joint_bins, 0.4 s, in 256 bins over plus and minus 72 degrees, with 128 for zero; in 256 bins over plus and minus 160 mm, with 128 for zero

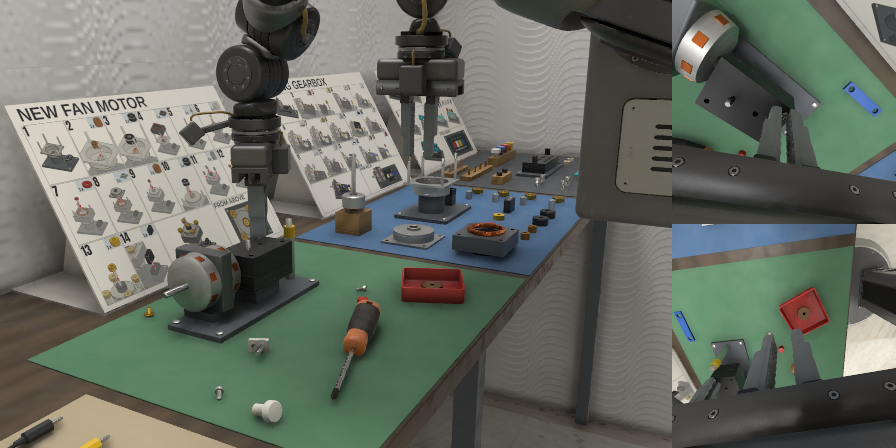R joints 120 23 -107 133 -68 17 105, 390 -151 197, 0 0 -100, -100 -7 0, 18. L joints 109 -12 -133 73 -48 31 -156, 570 -13 94, 0 0 -100, 41 -91 0, 8. Torso joints 749. Base. Camera 57 739 345, 45 -85 -26, -89 -46 -1

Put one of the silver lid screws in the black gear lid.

128 128 128 128 128 128 128 41 128 128 128 128 128 128 129 52 128 128 128 128
